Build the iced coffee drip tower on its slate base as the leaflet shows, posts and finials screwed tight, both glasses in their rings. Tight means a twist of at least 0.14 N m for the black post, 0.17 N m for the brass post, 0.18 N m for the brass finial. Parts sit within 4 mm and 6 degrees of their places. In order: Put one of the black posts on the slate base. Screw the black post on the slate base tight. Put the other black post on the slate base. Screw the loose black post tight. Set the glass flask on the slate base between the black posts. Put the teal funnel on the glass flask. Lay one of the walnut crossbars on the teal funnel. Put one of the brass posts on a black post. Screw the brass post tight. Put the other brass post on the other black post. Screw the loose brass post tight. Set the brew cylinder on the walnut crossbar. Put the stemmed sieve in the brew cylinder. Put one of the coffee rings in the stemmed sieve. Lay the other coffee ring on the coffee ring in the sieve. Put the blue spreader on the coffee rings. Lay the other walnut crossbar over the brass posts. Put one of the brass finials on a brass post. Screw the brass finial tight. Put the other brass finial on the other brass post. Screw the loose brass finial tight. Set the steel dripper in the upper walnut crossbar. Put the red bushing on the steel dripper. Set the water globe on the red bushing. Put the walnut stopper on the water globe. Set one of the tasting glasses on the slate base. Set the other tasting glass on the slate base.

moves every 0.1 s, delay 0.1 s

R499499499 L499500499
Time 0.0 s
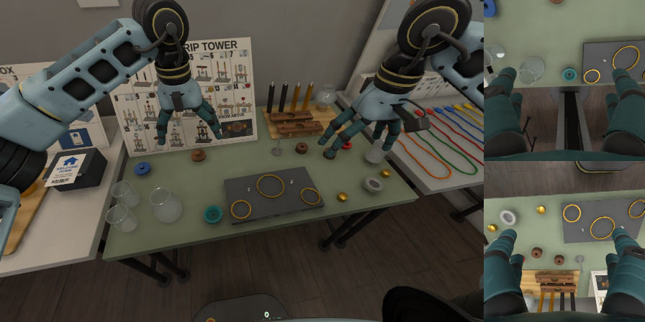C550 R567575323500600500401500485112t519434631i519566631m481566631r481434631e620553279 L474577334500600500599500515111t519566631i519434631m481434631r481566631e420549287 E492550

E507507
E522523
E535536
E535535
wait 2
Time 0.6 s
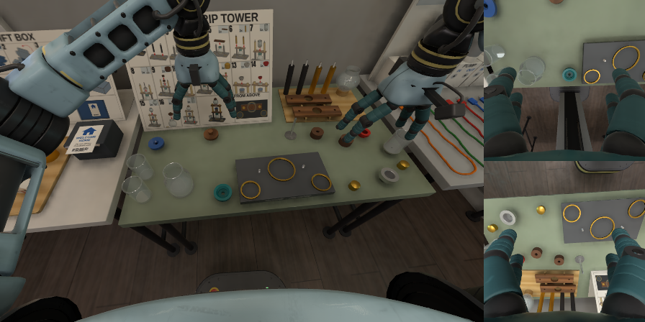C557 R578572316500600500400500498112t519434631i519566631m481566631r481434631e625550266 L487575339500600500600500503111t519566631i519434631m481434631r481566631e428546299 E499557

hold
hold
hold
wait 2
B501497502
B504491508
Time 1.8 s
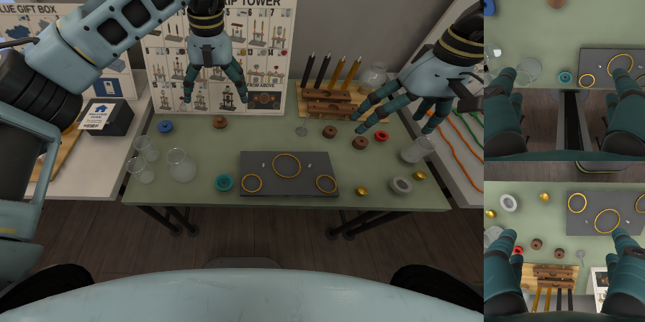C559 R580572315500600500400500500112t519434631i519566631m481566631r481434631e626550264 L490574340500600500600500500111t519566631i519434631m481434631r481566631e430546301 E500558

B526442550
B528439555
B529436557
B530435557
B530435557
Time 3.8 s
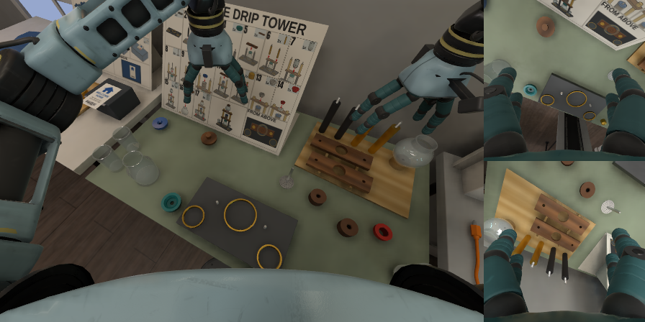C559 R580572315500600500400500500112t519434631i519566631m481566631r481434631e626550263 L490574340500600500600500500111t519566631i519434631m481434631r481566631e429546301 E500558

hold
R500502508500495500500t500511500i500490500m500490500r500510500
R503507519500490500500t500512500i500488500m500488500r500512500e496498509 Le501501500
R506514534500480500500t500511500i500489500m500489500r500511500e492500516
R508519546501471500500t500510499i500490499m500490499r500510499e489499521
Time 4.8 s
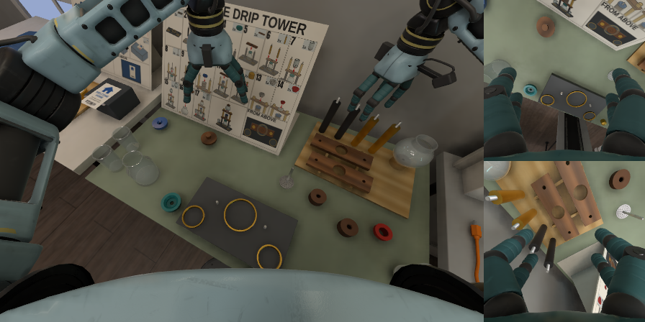C559 R585584344499600498421498439061t519461631i519538632m481538632r481462632e617550278 L490574340500600500600500500111t519566631i519434631m481434631r481566631e429545301 E500558

R508520550502466499500t500496499i500506499m500506499r500494499
R506515539503473499500t500494500
R504510528503480499500
R502505517502487499500
Rt500499500
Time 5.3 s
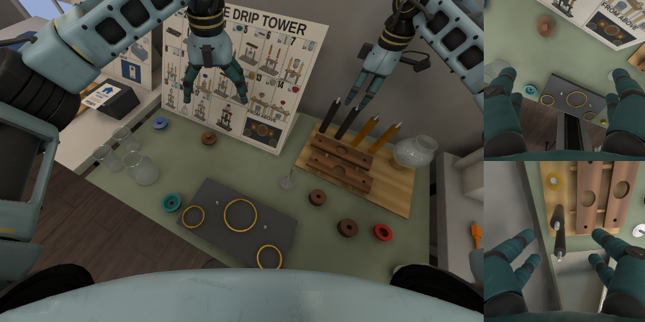C559 R588591359500600499448499415070t519456631i519542631m481542631r481458631e607551287 L490574340500600500600500500111t519566631i519434631m481434631r481566631e429545300 E500558

hold
hold
hold
R500499499501500500500
hold
hold
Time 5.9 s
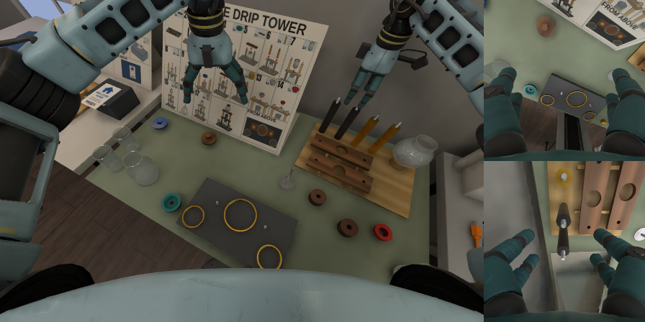C559 R588591361500600500450500413071t519456631i519543631m481543631r481457631e607551288 L490574340500600500600500500111t519566631i519434631m481434631r481566631e429545300 E500558

R500515499t500512500i500488500m500488500r500512500
R501531499
R501547499t500512500i500488500m500488500r500512500
R501550499t500512500i500488500m500488500r500512500
R500542498t500512500i500488500m500488500r500512500
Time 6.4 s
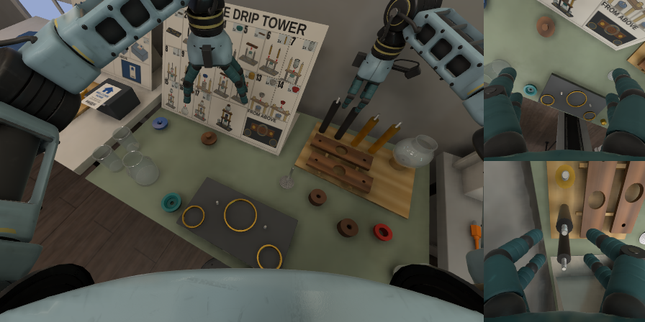C559 R589598361500600500450500413049t519468631i519533631m481533631r481467631e607554287 L490574340500600500600500500111t519566631i519434631m481434631r481566631e429545301 E500558

R499528498t500512500i500488500m500488500r500512500
R499514498t500511500i500488500m500488500r500512500
R499505499t500506500i500495500m500495500r500505500
Rt500500499i500499500m500495500r500505500
Rt500507497i500489496m500491497r500509497
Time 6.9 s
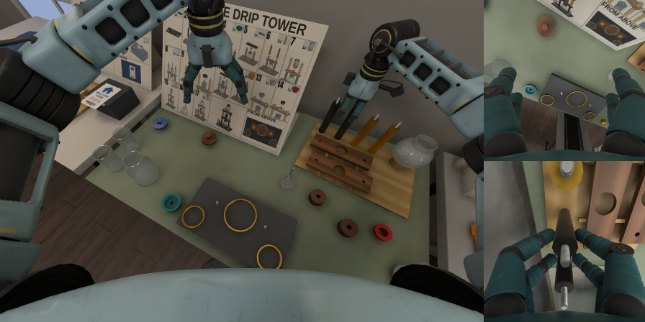C559 R589610361500600500450500413022t519482632i519520632m481517631r481483631e608558286 L490574340500600500600500500111t519566631i519434631m481434631r481566631e429545301 E500558

Rt500519492i500472487m500475488r500525488
Rt500528486i500459475m500464476r500536476
Rt500530484i500457471m500468476r500532476
Rt500528485i500458473m500473481r500527481
Rt500526486i500460475m500475483r500525483
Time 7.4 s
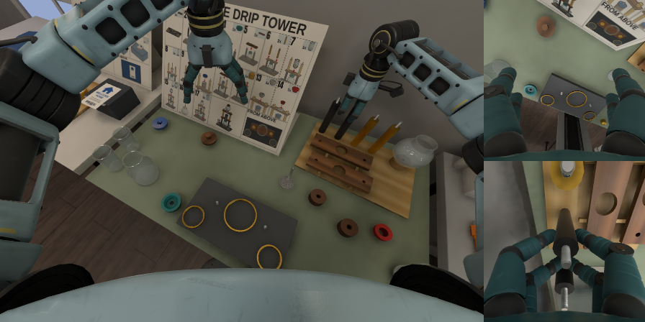C559 R589610361500600500450500413018t519484630i519519631m481505626r481495626e608558286 L490574340500600500600500500111t519566631i519434631m481434631r481566631e429545300 E500558

Rt500525487i500461476m500477484r500523484
R499499498t500525488i500462478m500477485r500523485
Rt500524488m500478485r500522485
Rm500478486r500522486
Rt500524489i500463479
Rt500523489m500479486r500521486
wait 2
R499493498
R499486498
R499477499
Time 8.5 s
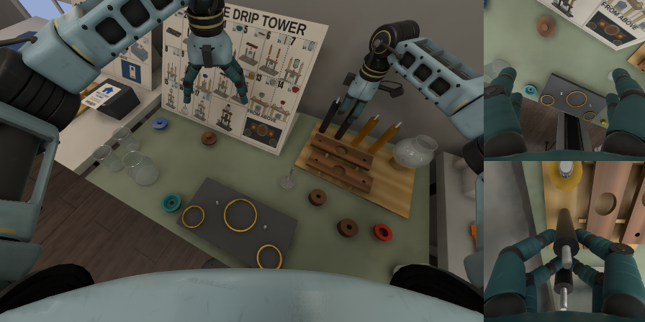C559 R589610360500600500450500413018t519484630i519519631m481505627r481495627e608558286 L490574340500600500600500500111t519566631i519434631m481434631r481566631e429545300 E500558

R498470498
R496464493
R493461486
R486463475500500500500
R479469467
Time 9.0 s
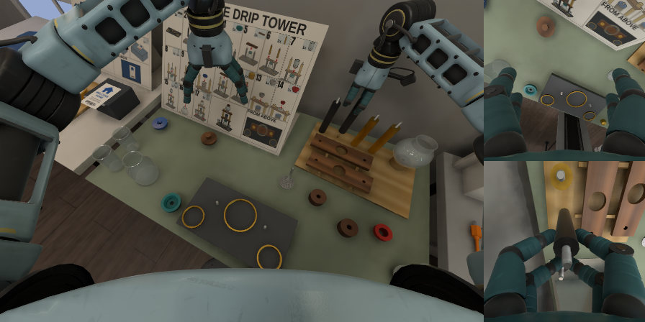C559 R587597358500600500450500413018t519484630i519519631m481505627r481495627e610553284 L490574340500600500600500500111t519566631i519434631m481434631r481566631e429545300 E500558

R476477466
R478484471
R485490481
R491495490
hold
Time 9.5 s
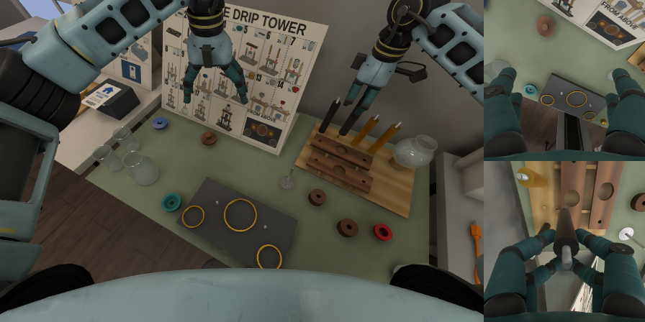C559 R580590348500600501450501413018t519484630i519519631m481505627r481495627e614552281 L490574340500600500600500500111t519566631i519434631m481434631r481566631e429545301 E500558

hold
hold
hold
R499495498e499495501 L499496499e501499500
R499490498e499489501 L499490499e501493500
R499482499e499481501 L499483499e502485501
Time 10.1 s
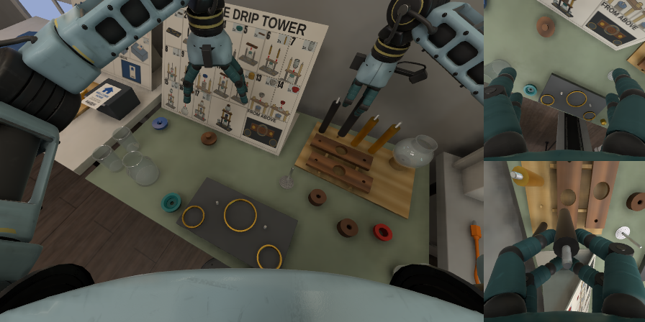C559 R580589347500600500450500413018t519484630i519519631m481505627r481495627e614553281 L490574340500600500600500500111t519566631i519434631m481434631r481566631e429545300 E500558

R499474499e499475501 L499475498e502476501
R499467499e498470502 L499468498e501470500
R499463498e498468502 L499464498e502467500
R499466498e498471502 L499467499e502470500
R499471499e498474502 L499471499e501473500
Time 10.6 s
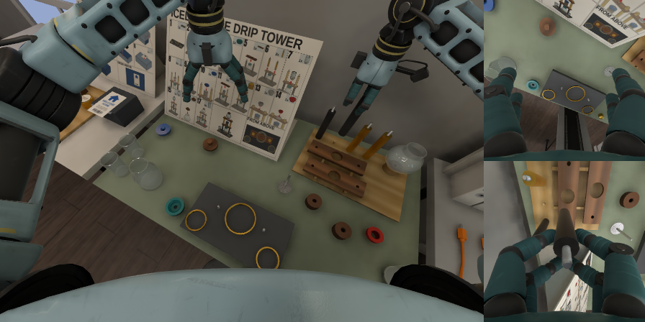C559 R580588347500600500450500413018t519484630i519519631m481505627r481495627e614551281 L490573340500600500600500500111t519566631i519434631m481434631r481566631e430545301 E500558

R499471499e498473502 L499472499e501473501
R499469499e498471502 L499470499e501471500
R499471499e499472501 L499472499e501473500
R499472498e499474502 L499473498e501474500
R499475499e498476502 L499475498e501476500
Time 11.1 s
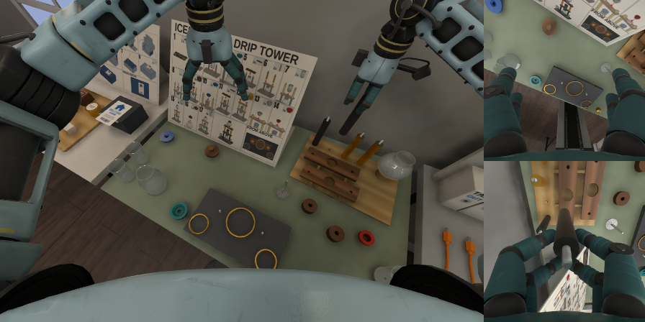C559 R580588347500600500450500413018t519484630i519519631m481505627r481495627e614551281 L490572340500600500600500500111t519566631i519434631m481434631r481566631e430544301 E500558

R499476499e498477502 L499476499e501477500
R499477499e498478502 L499478499e500478500
R499474499e499475501 L499475499e502475501
R499472498t500522490i500463478m500479487r500521487e499473501 L499473498e500473500
R499472498e499472501 L498472498e500472500
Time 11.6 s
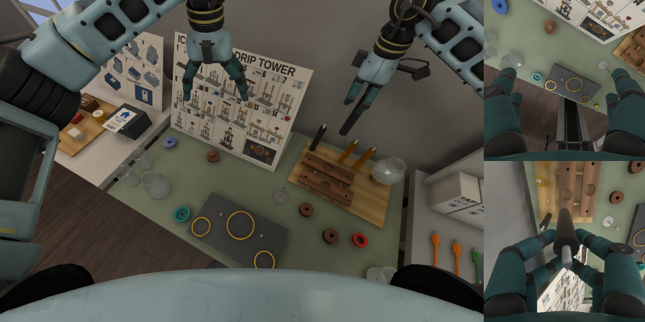C559 R580588347500600500450500413018t519484630i519519631m481505627r481495627e614553281 L490573340500600500600500500111t519566631i519434631m481434631r481566631e430546300 E500558

R499476498e499474501 L498477498e499475500
R499483499e499480501 L498484499e501482501
L499492499
hold
hold
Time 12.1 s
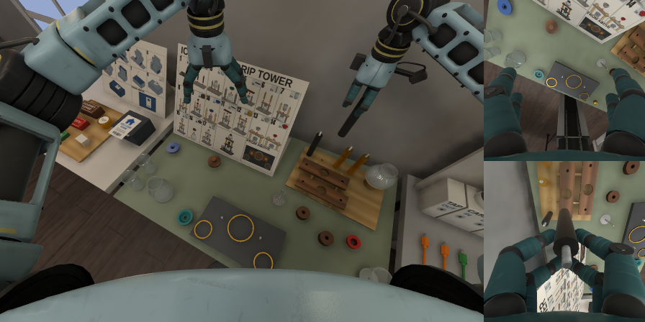C559 R580590347500600500450500413018t519484630i519519631m481505627r481495627e614552280 L490575340500600500600500500111t519566631i519434631m481434631r481566631e429546301 E500558

hold
L499498498
hold
R498498498
R494501493500493500500
R488506486500484500500
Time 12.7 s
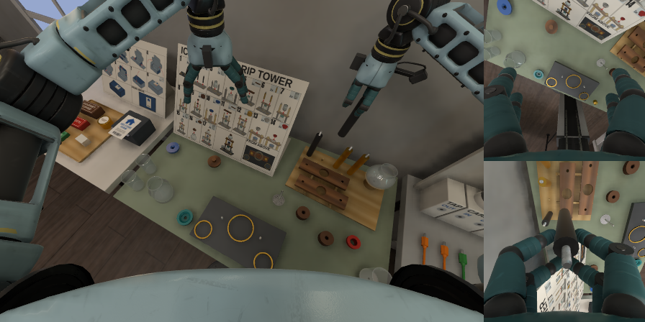C559 R579590347500600500451500413018t519484630i519519631m481505627r481495627e614552280 L490574340500600500600500500111t519566631i519434631m481434631r481566631e429546300 E500558

R481512478500469500500
R476517471500456500500
R473520467500444500500
R471523465500437500500
R471524465500433500500
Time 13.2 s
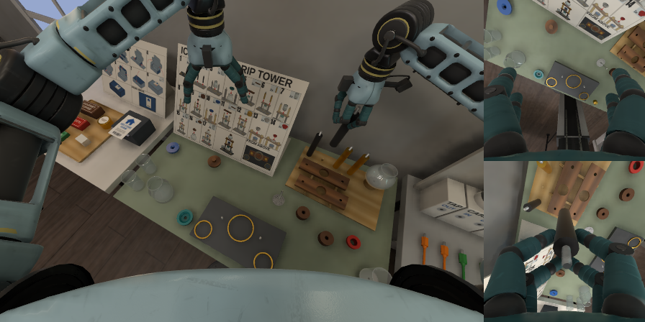C559 R572596338500600501499501400018t519484630i519519631m481505627r481495627e617554277 L490574340500600500600500500111t519566631i519434631m481434631r481566631e429546300 E500558

R472524465499431500500
R472524466499431500500
R472524466499431500500
R472524466500431500500e500505499
R472524466500430500500
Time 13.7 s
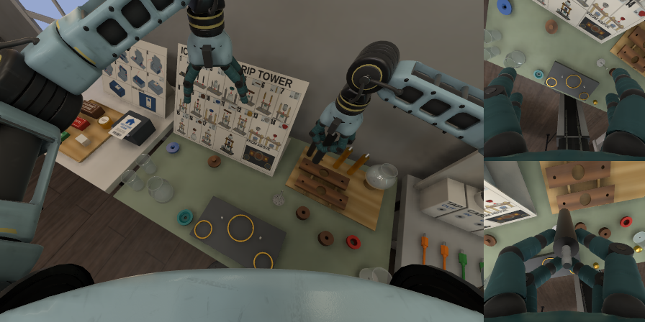C559 R560607323501600500587500450018t519484630i519519631m481505627r481495627e618559275 L490574340500600500600500500111t519566631i519434631m481434631r481566631e429546301 E500558

R472524466500430501500
R472524466499430501500
R472524466499431500500
R471524467500431500500
R470524466500431500500
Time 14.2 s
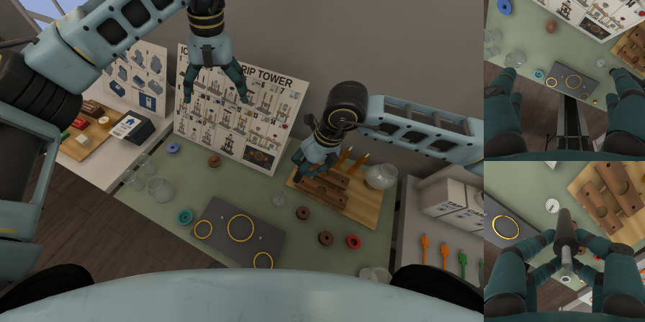C559 R549617310501600500590499543018t519484630i519519631m481505627r481495627e617562276 L490574340500600500600500500111t519566631i519434631m481434631r481566631e429546301 E500558

R470524466500431500500
R470524465499431501500
R470524466499431501500e484510514
R470524466499431500500e482510516
R469525466500430500500e478508519
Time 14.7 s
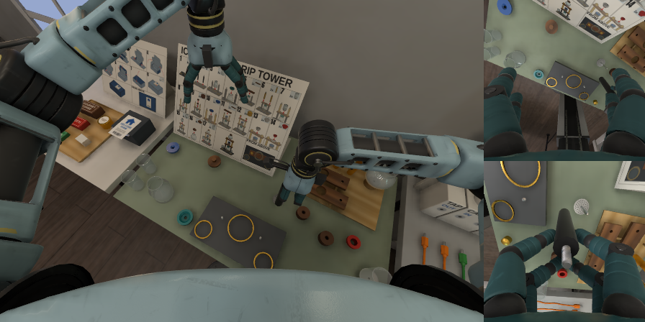C559 R538627298500600500525500597018t519484630i519519631m481505627r481495627e613566280 L490574340500600500600500500111t519566631i519434631m481434631r481566631e429546301 E500558

R470525466500431500500e476511518
R471524467500432501500e475510517
R474521471499438501500
R478518475499445501500
R483514481499457500500
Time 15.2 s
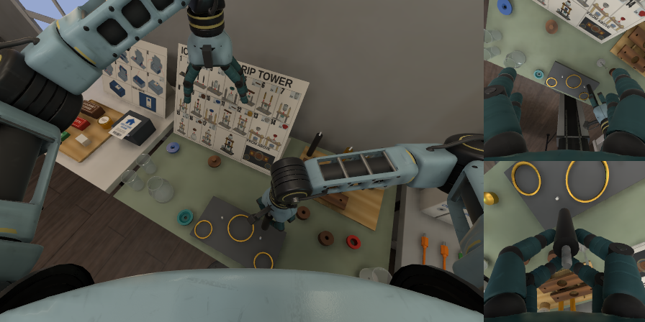C559 R526638285500600500432500573018t519484630i519519631m481505627r481495627e601571288 L490574340500600500600500500111t519566631i519434631m481434631r481566631e430546301 E500558

R488510485500468500500
R492506491500481500500
hold
hold
R500499499500499501500t500521491i500462477
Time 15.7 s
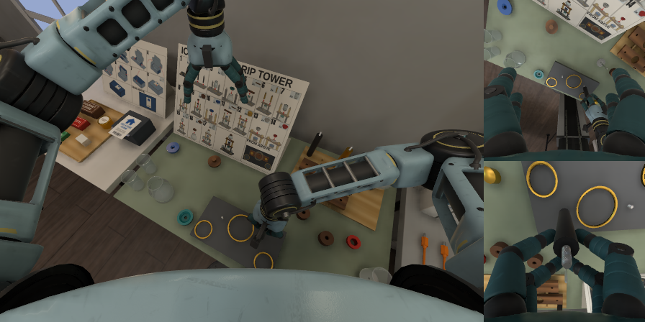C559 R523640281501600500414500550018t519484630i519519631m481505627r481495627e597572291 L490574340500600500600500500111t519566631i519434631m481434631r481566631e430546301 E500558

hold
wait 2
Ri500464479m500480488r500520488
Rt500521491m500481488r500519488
R500501499i500465479
R500504498
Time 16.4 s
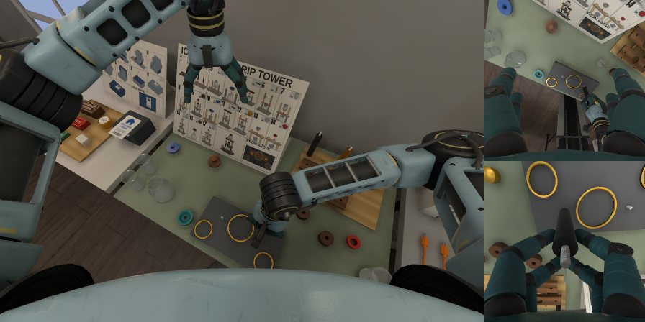C559 R523640281500600500413500550018t519484631i519518631m481505627r481495627e597572290 L490574340500600500600500500111t519566631i519434631m481434631r481566631e430546301 E500558

R501506498499500500500
R501507498
R501506498
R500505499
R500505499
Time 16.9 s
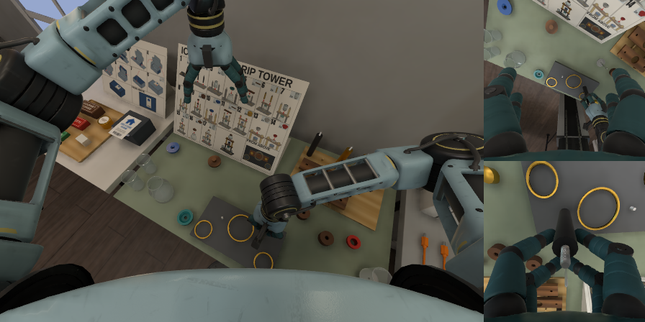C559 R523643281500600499413500550018t519484631i519518631m481505627r481495627e597573290 L490574340500600500600500500111t519566631i519434631m481434631r481566631e430546301 E500558

R499504499
R500504499
R500504499
R500504499
R500504499
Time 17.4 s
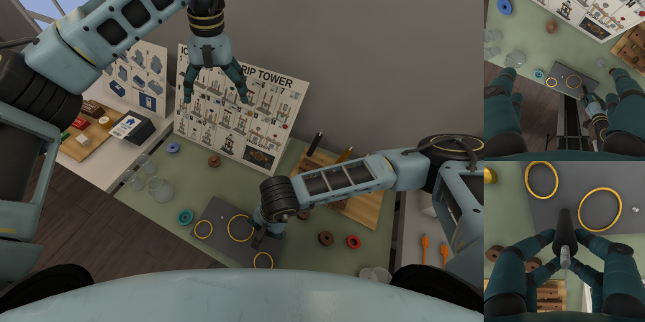C559 R523645281500600499413500550018t519484631i519518631m481505627r481495627e597574290 L490574340500600500600500500111t519566631i519434631m481434631r481566631e430546301 E500558

hold
hold
R500501499500503500500
R502501497500519500500
R504500495500539499500
R506500492500559499500
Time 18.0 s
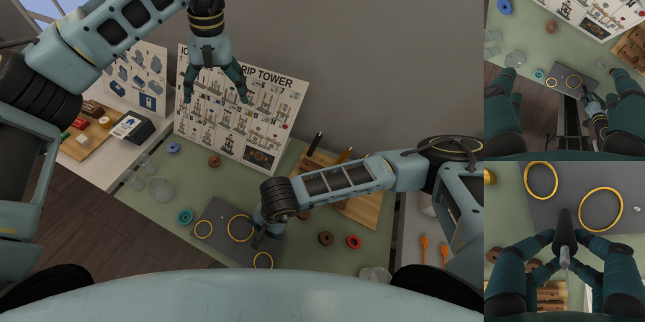C559 R523646281500600499418500558018t519483631i519518631m481505627r481495627e598575289 L490574340500600500600500500111t519566631i519434631m481434631r481566631e430546301 E500558

R506501489501571499500
R504501487501577500500
R502501486501579500500
R499501486501580500500
R496501486500581499500
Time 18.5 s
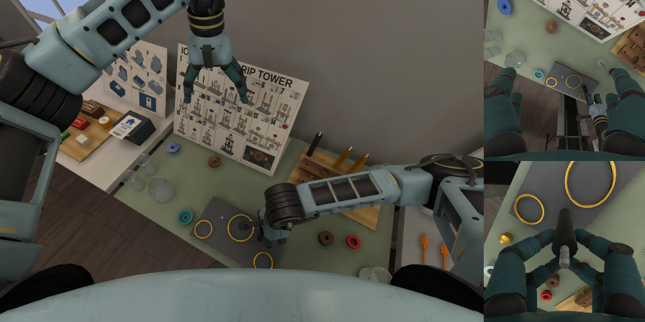C559 R525646277499600500502500600018t519484631i519518631m481505627r481495627e601583282 L490574340500600500600500500111t519566631i519434631m481434631r481566631e429546301 E500558

R494501487500581499500
R491501489500581499500
R489501491501580499500
R488501493501580499500
R487501496501580500500e486524485
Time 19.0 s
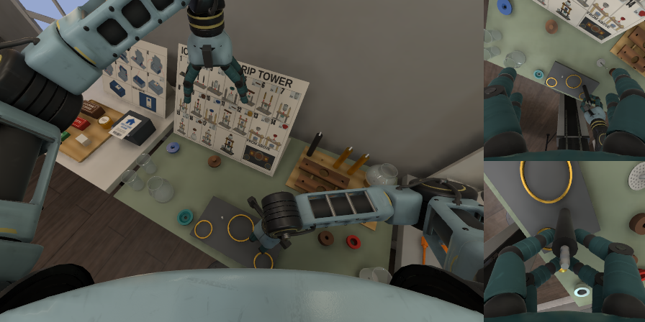C559 R522646273500600500591500542018t519484631i519518631m481505627r481495627e598594275 L490574340500600500600500500111t519566631i519434631m481434631r481566631e430546301 E500558

R487501499501581500500e486516493
R487501502501581500500e486508502
R488501504500581499500e487503507
R490501507500580499500e489501508
R492501509500580500500e491501505
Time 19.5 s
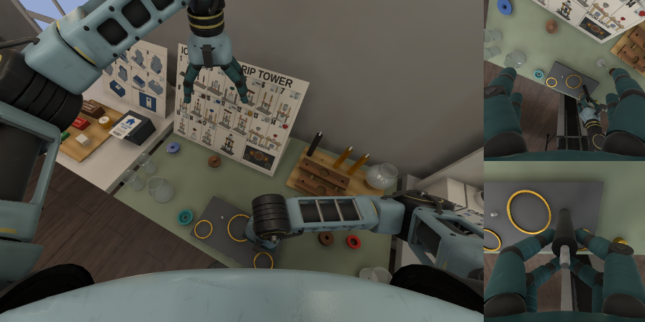C559 R518646273500600501584500446018t519484631i519518631m481505627r481495627e594598274 L490574340500600500600500500111t519566631i519434631m481434631r481566631e430546301 E500558

R494501510500580500500e494500503
R497501511500581500500e497500502
R500501511500581500500e499502498
R503501511500581500500e502501498
R505501510500580500500e504504492
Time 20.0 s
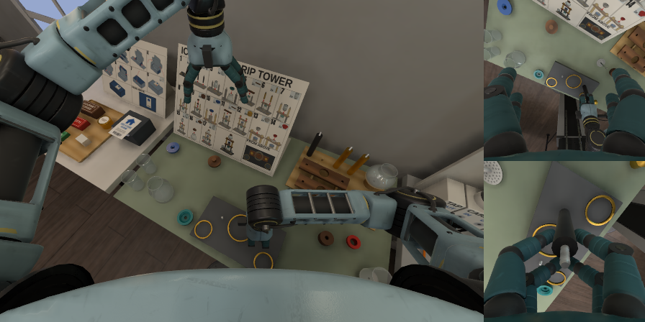C559 R516646278501600500478500403018t519483631i519518631m481505627r481495627e591598275 L490574340500600500600500500111t519566631i519434631m481434631r481566631e430546301 E500558

R507501508500579500500e505508486
R509501506500575500500
R509501503500567500500
R506501501501547500500
hold
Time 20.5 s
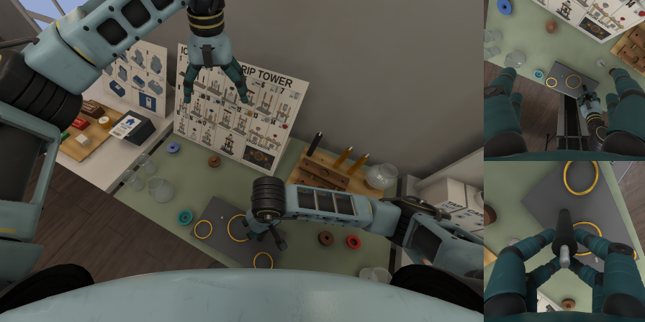C559 R519646281500600499408500461018t519483631i519518631m481505627r481495627e593601270 L490574340500600500600500500111t519566631i519434631m481434631r481566631e429546301 E500558

hold
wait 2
R499501499500500500500
R499499499
hold
hold
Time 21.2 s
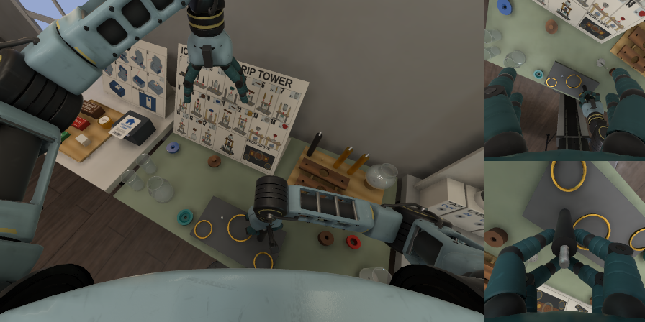C559 R520646282501600500402501483018t519483631i519518631m481505627r481495627e593603267 L490574340500600500600500500111t519566631i519434631m481434631r481566631e429546301 E500558

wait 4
Rm500482488r500518488
R500500499t500515494i500474487m500488492r500512492
R499501499500499500500t500505499i500492497m500498498r500502498
R498501498500494500500t500499500i500501500m500504500r500496500
R496501498500482500500t500497500i500503500m500506501r500494501
R494501497500467500500t500495500i500505500m500509501r500491501
R492501495500448500500t500494500i500507500m500513503r500487503
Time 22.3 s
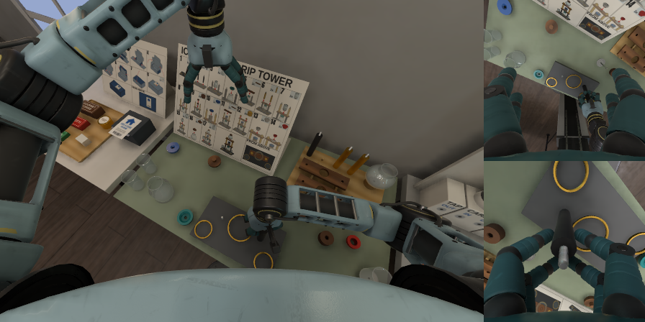C559 R519646281501600500404501472024t519480631i519520631m481509627r481491627e593602268 L490574340500600500600500500111t519566631i519434631m481434631r481566631e430546301 E500558

R491500493500434500500i500504500m500512503r500488503
R492499490499425500500t500499500i500501500m500509503r500491503
R493499488499422500500m500506502r500494502
R496499487499420500500
R499499486499420501500
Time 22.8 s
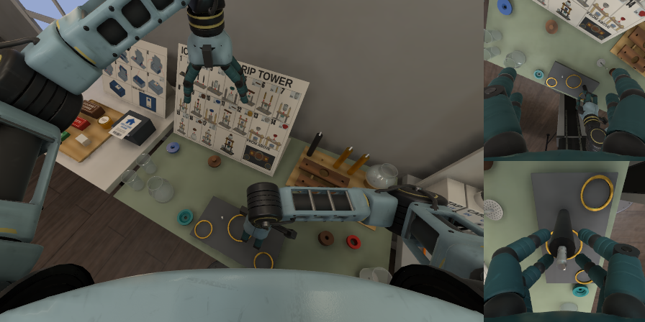C559 R516646278501600500476501403032t519476631i519524631m481523631r481477631e591596278 L490574340500600500600500500111t519566631i519434631m481434631r481566631e430546301 E500558

R502499486499420500500
R505500487499420500500
R507500488499420500500m500499500r500501500
R509499490499420500500
R511499492499421500500e506470517
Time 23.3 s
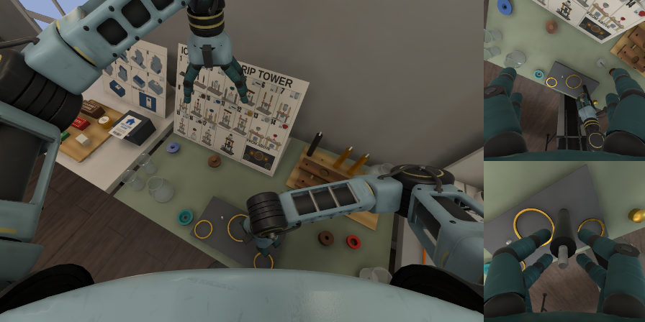C559 R517646273500600500576500436032t519476631i519524631m481524631r481476631e592587285 L490574340500600500600500500111t519566631i519434631m481434631r481566631e430546301 E500558

R512499495499421500500
R513499498499420500500
R513499501499420500500
R512499503499420500500
R511500506499420500500
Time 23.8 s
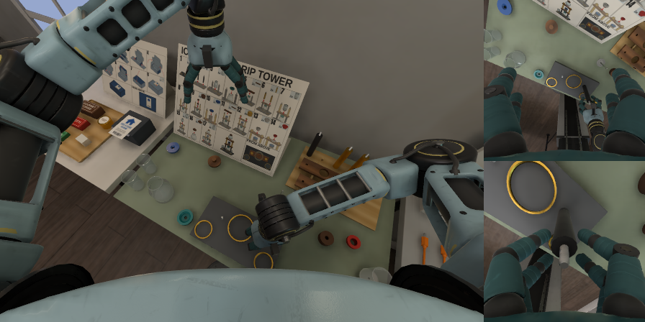C559 R522646272500600500596500529032t519476631i519524631m481523631r481477631e594577290 L490574340500600500600500500111t519566631i519434631m481434631r481566631e430546301 E500558

R509500508499420500500
R507499510499420500500
R504499511500420500500e493468512
R502499512500423500500
R500499511500432500500
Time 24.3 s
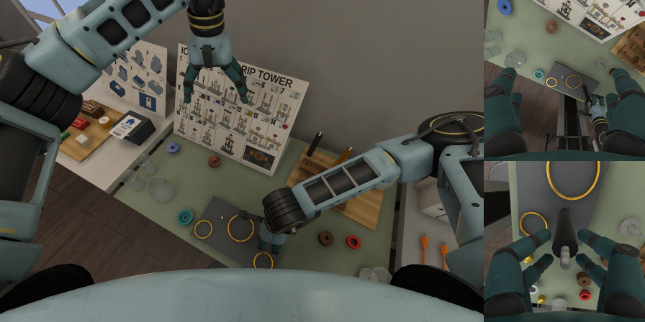C559 R525646276500600500505500600032t519476631i519524631m481523631r481477631e593562295 L490574340500600500600500500111t519566631i519434631m481434631r481566631e430546301 E500558

R499499508499445500500
R498499505500465500500
R499500502500482500500
R499500500
hold
